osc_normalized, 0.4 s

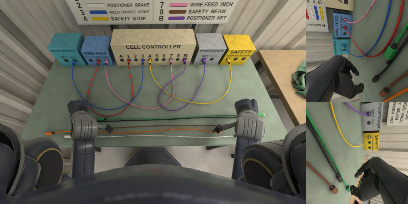R 315 -436 68, 1 -71 -70, 100 2 0, 12, tips 15 28 124, 15 66 126, 6 43 74, -10 40 66, -22 39 60. L 310 354 66, -1 71 -71, -100 -1 0, 12, tips 15 -28 124, 15 -66 126, 6 -44 74, -10 -40 66, -21 -39 60. Base. Head 0 63. Camera 94 0 621, 45 0 -89, 0 -100 0

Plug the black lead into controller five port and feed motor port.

[-0.073, -0.259, -0.189, 0.013, -0.012, -0.001, 0.75, 0.000, 0.000, 0.000, 0.000, 0.000, 0.000, 0.000, 0.000, 0.000, 0.000, 0.000, 0.000, 0.000, 0.000, 0.000, -0.047, -0.011, -0.163, 0.001, 0.003, -0.140, 0.75, 0.000, 0.000, 0.000, 0.000, 0.000, 0.000, 0.000, 0.000, 0.000, 0.000, 0.000, 0.000, 0.000, 0.000, 0.000, 0.000, 0.000, 0.000, 0.000, 0.000]
